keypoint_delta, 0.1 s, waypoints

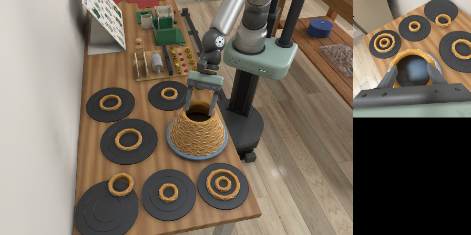R 73 654 619, -20 79 -59, -95 0 31, 71. Camera 1621, 0 75 67, 100 0 0

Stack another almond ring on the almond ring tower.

R499502500506500499497500502
